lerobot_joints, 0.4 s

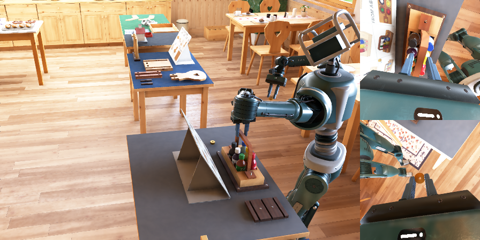R joints 98 83 -101 123 -68 70 -55, 348 -257 1064, 0 48 -88, 100 1 0, 24. L joints 113 56 -118 132 -86 75 26, 333 205 1040, -1 0 -100, -72 -69 0, 32. Torso joints 482. Base. Camera -199 1610 1904, 47 -74 -47, -84 -54 1
{"right_j1.pos": 97.9, "right_j2.pos": 83.2, "right_j3.pos": -100.6, "right_j4.pos": 123.3, "right_j5.pos": -67.5, "right_j6.pos": 69.6, "right_j7.pos": -55.3, "right_grip.pos": 22, "left_j1.pos": 113.0, "left_j2.pos": 56.1, "left_j3.pos": -117.7, "left_j4.pos": 132.0, "left_j5.pos": -85.7, "left_j6.pos": 75.5, "left_j7.pos": 26.1, "left_grip.pos": 29, "t1.pos": 482.5, "forward.pos": 0.0, "left.pos": 0.0, "turn_left.pos": 0.0}

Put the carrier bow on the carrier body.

{"right_j1.pos": 97.9, "right_j2.pos": 83.1, "right_j3.pos": -100.6, "right_j4.pos": 123.2, "right_j5.pos": -67.5, "right_j6.pos": 69.6, "right_j7.pos": -55.3, "right_grip.pos": 0, "left_j1.pos": 118.2, "left_j2.pos": 57.1, "left_j3.pos": -112.8, "left_j4.pos": 131.5, "left_j5.pos": -77.6, "left_j6.pos": 81.2, "left_j7.pos": 24.4, "left_grip.pos": 29, "t1.pos": 482.5, "forward.pos": -0.1, "left.pos": -0.1, "turn_left.pos": 0.0}
